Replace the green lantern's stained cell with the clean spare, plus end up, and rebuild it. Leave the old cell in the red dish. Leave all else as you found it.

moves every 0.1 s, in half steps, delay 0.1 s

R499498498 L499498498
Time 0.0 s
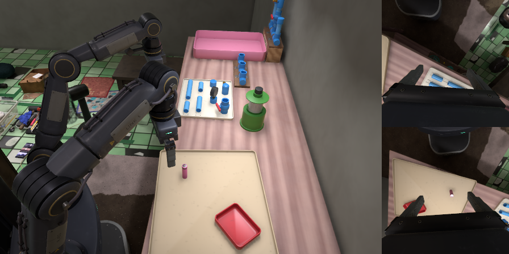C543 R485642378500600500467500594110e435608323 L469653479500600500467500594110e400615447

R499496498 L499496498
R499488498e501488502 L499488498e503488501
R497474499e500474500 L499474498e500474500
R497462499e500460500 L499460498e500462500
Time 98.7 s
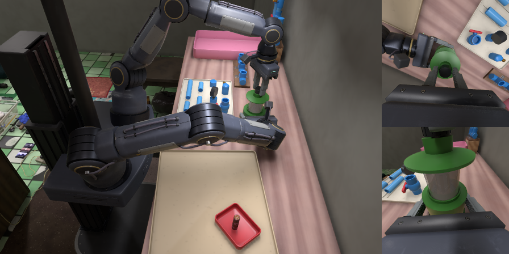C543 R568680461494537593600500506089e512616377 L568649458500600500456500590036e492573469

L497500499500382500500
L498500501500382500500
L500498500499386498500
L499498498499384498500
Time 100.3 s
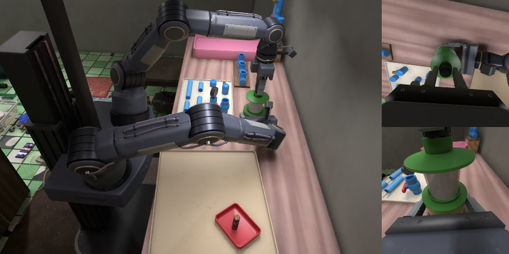C543 R568680461494537593600500506089e512616377 L568649458500600500496500400036e491578449

hold
L498498501
L498498501500504500500
L498498501500538500500
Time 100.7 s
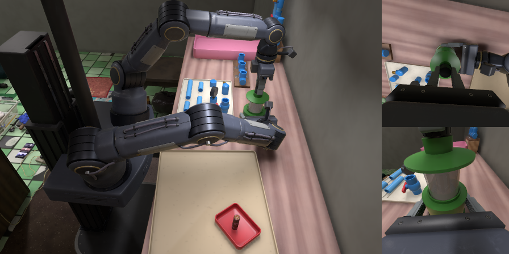C543 R568680461494537593600500506089e512616377 L568649458500600500496500400027e491579448

L498498501500582500500
L498498501500610500500
L498498501500616500500
L498498501500614500500
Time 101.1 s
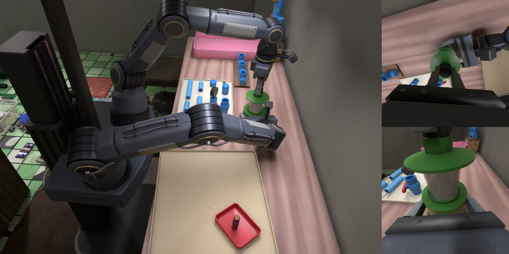C543 R568680461494537593600500506089e512616377 L568649458500600500450500414027e491577453

L498498501500616500500
L498498501500618500500
L498498501500616500500
L498498501500616500500
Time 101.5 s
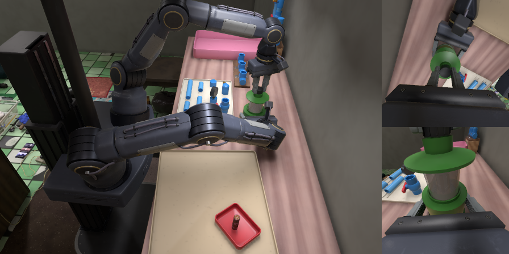C543 R568680461494537593600500506089e512616377 L568649458500600500402500479027e491575460

L497498499500618500500
L497498499500618500500e504498524
L497498499500616500500
L497498499500618500500
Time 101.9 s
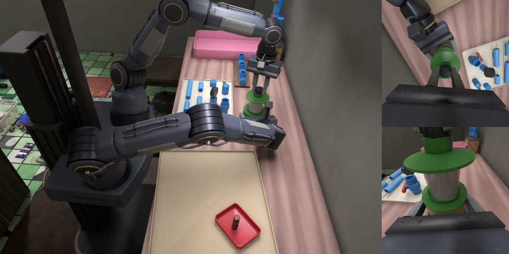C543 R568680461495537593600500506089e512616377 L568649458500600500418500558027e491574466

L498498501500616500500
L498498501500618500500
L498500501500616500500
L497500499500618500500
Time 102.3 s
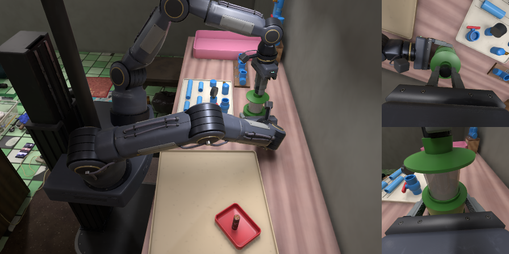C543 R568680461494537593600500506089e512616377 L568649458500600500487500599027e492573472

L497500499500618500500
L497500499500618500500
L498500501500618500500
L498500501500618500500
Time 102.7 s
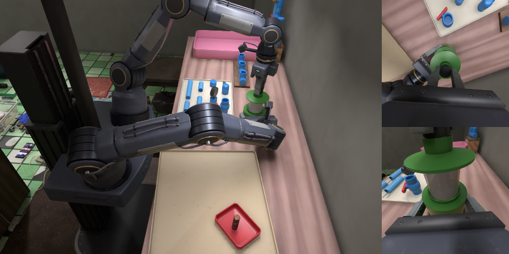C543 R568680461494537593600500506089e512616377 L568649458500600500565500576027e493574478

L498500501500616500500
L498500501500618500500e507508515
L498500501500616500500
L498500501502618499500
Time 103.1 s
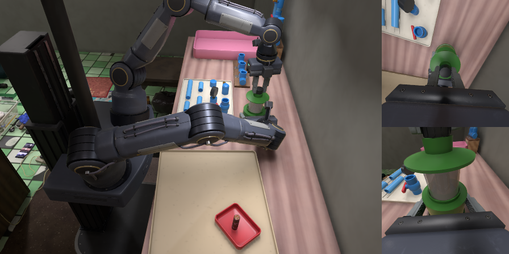C543 R568680461494537593600500506089e512616377 L568649458500600500600500502027e495575482

L498500501502618499500
L498500501500616500500
L498500501500616500500
L498500501502616499500
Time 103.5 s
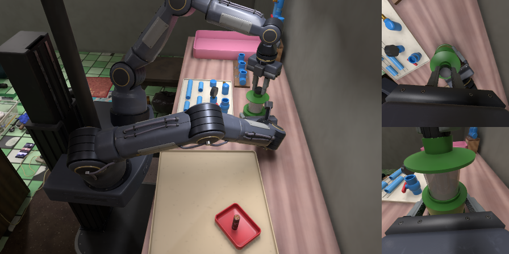C543 R568680461494537593600500506089e512616377 L568649458500600500568500427027e496577487

L497500499502612499500
L498500501500588500500
L498500501500558500500
L497500499500538500500
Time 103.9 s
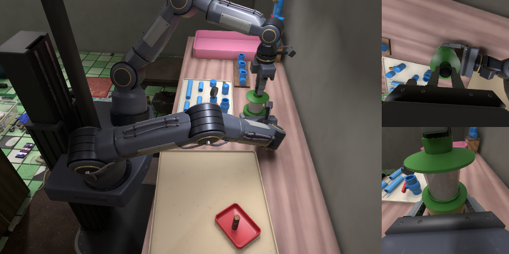C543 R568680461495537593600500506089e512616377 L568649458500600500499500400027e497579490

L497500499500532500500
L497500499500532500500
L497500499500532500500e513516520
L497502499500532500500e526536548
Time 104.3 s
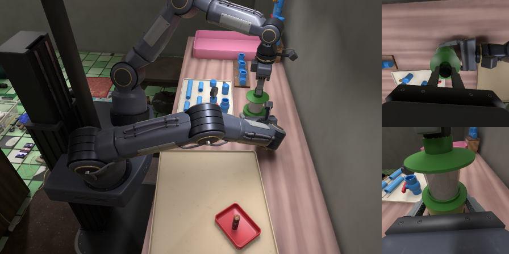C543 R568680461495537593600500506089e512616377 L568649458500600500474500403027e498579492

L497500499500524500500e528542551
L498500501500514500500
hold
hold
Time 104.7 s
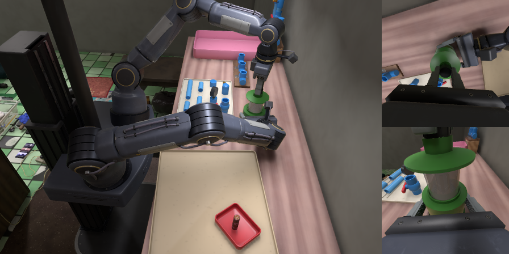C543 R568680461495537593600500506089e512616377 L568649458500600500458500409027e502585500

L496500498500512500500e520534527
L496502498500522500500e539570549
L499502498500526500500e549594554
L498500497500526500500e553608542
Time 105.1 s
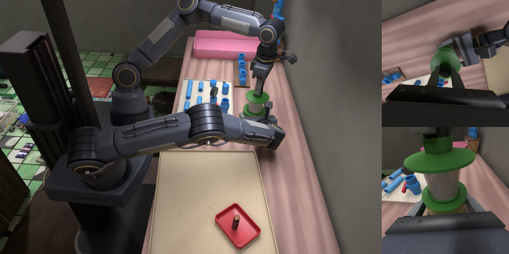C543 R568680461495537593600500506089e512616377 L568649458500600500451500413027e505591505

L497500499499518498500e545594528
L497500499
hold
L497500499
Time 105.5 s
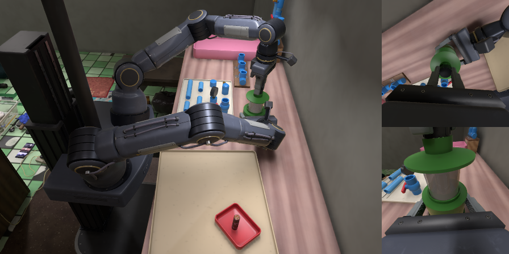C543 R568680461495537593600500505089e512615377 L568649458500600500441500419027e513608511

L497500499500502500510
L497500499500502500508
hold
hold
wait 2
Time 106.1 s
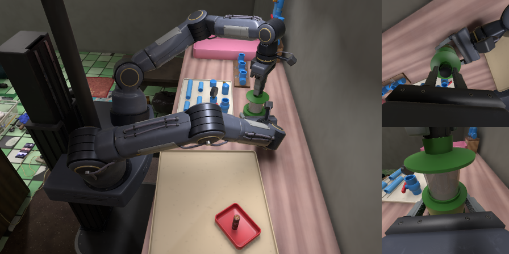C543 R568680461495537593600500506089e512616377 L568649458500600500441500419035e513608511

hold
L499498498500472500500
L499498498500426500500e500494496
L499498498500394500500
L497498499500384500500
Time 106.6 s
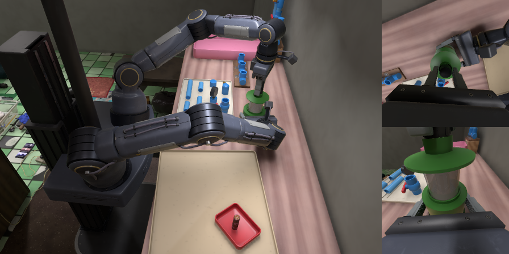C543 R568680461495537593600500506089e512616377 L568649458500600500461500408035e512607511

L497496499500384500500e494486494
L497496499500384500500
L499498498500410500500
L499498498499456498500
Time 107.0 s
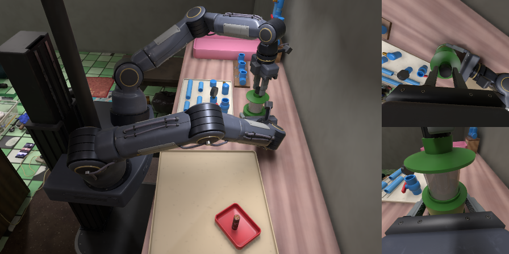C543 R568680461495537593600500506089e512616377 L568649458500600500541500409035e511604510

hold
L497498499500500500500
L497498499
L497498499500502500483
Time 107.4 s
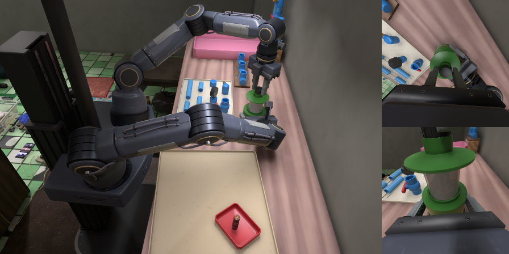C543 R568680461495537593600500506089e512616377 L568649458500600500558500419035e510602510

hold
hold
hold
hold
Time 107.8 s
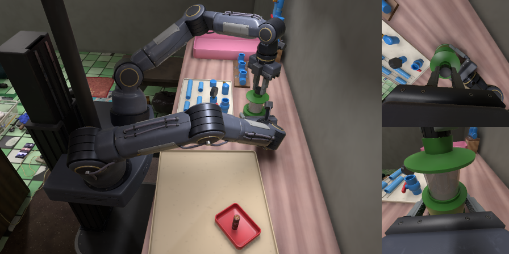C543 R568680461495537593600500506089e512616377 L568649458500600499557499418028e510602510

L497500499502518499500
L497500499502546499500e509514499
L497500499500568500500
R499498498500500500500 L497498499500500500500
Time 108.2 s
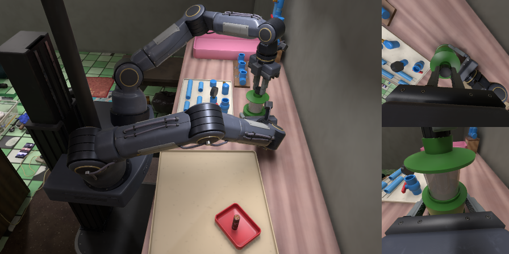C543 R568680461495537593600500506089e512616377 L568649458501600500546500411027e510603510

hold
hold
hold
hold
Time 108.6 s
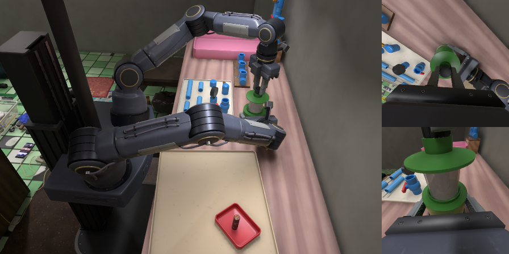C543 R568680461494537593600500507089e512616377 L568649458501600500545500411027e510603510

R499498498500502500521 L497498499500498500523
hold
hold
hold
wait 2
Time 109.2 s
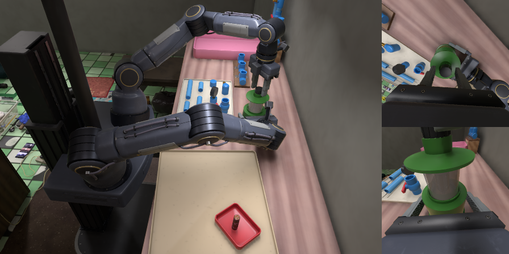C543 R568680461495537593600500506109e512616377 L568649458501600500546500411050e510603510

hold
R497498495 L499494498
R497496488 L499484498
R500490474 L494468499
R500486460 L487452499
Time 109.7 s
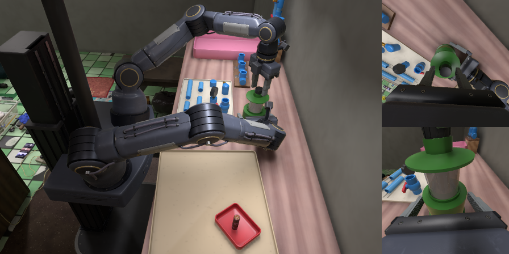C543 R568679460495537593600500506110e512615376 L568648458500600500546500411050e510602510

R501484447 L469444503e476460496
R501482440 L447448506e460452512
R500480438 L426460510e452456529
R500478438 L414474510e447464539
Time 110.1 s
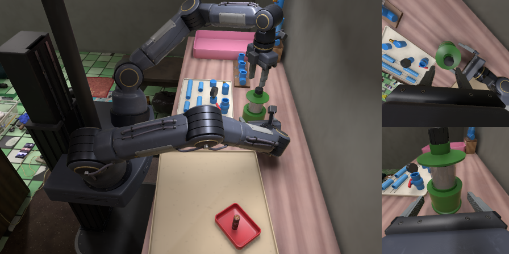C543 R569677450495537593600500506110e510613371 L562638459501600500546500411050e505595510

R501480440 L419484512e452470536
R502482444 L441492508
R502486456 L466496503501500502500
R501490468
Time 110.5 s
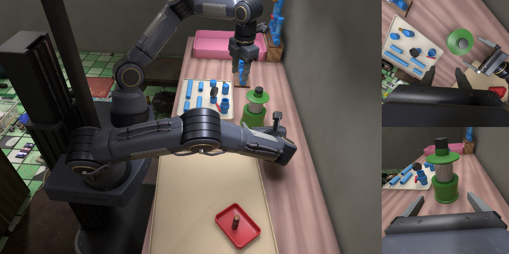C543 R569673438495537593600500506110e508609364 L547634461501600500546500411050e494588518

R498494482
hold
hold
hold
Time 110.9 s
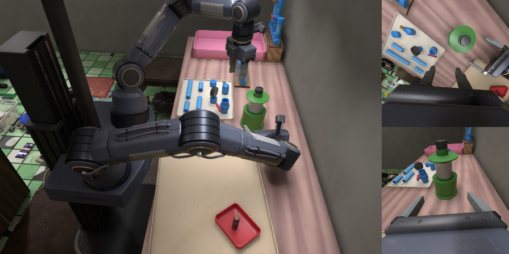C543 R569672434495537593600500506110e508609362 L546634461500600500546500411050e493588518

hold
hold
hold
hold
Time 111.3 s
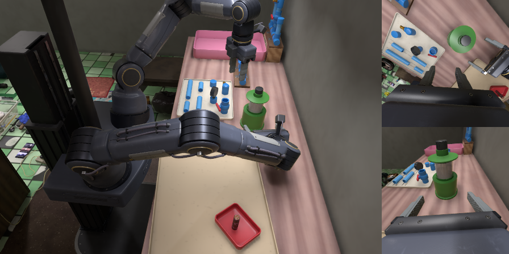C543 R569672434495537593600500506110e508609362 L546634461500600501546500411050e493588518

hold
hold
hold
hold
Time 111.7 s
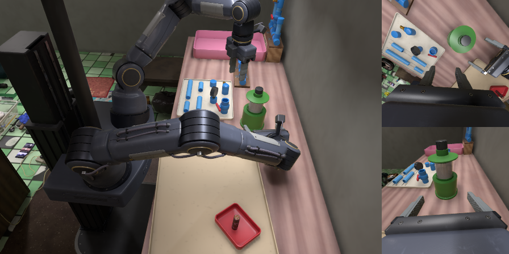C543 R569672434495537593600500506110e508609362 L546634461500600501546500411050e493588518

done
